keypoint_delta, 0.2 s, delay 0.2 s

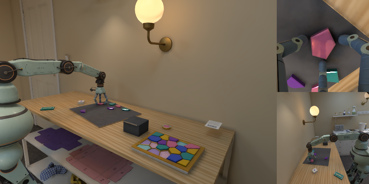R -333 467 1514, 0 100 0, 67 0 74, 68, tips 0 -41 147, 37 21 147, -36 21 147. Base. Camera 493, 1 23 97, 100 -2 0

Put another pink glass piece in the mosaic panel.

R500503500509500511490500490t500509500i494497500m506496500 B500500500
